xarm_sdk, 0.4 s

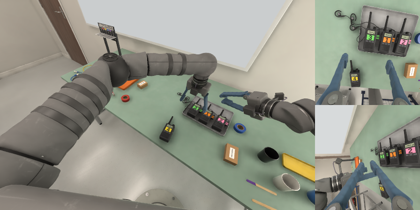R 532 -261 231, 74 45 -49, -25 -50 -83, 19. L 563 -136 141, 9 -6 -99, -53 -85 0, 124. Camera 98 9 625, 67 8 -74, 11 -99 0
right.set_servo_cartesian([532.0, -260.7, 231.1, -120.7, -14.9, -50.0])
right.set_gripper_position(127)
left.set_servo_cartesian([562.7, -136.0, 140.8, -180.0, -6.1, -32.1])
left.set_gripper_position(850)

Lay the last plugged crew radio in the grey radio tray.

finish()
